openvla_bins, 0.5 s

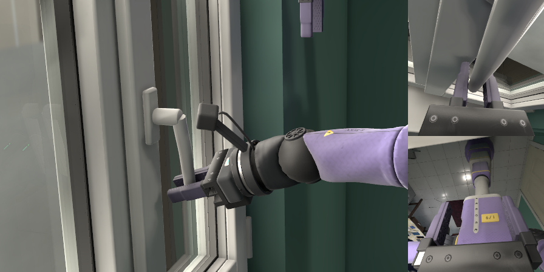R 174 -175 1090, 4 97 24, 36 -24 90, 68. L -30 68 897, -85 25 46, 26 -57 78, 17. Camera 1699, -4 -97 -24

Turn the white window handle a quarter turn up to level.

128 128 130 128 128 128 255 137 104 149 198 131 101 1
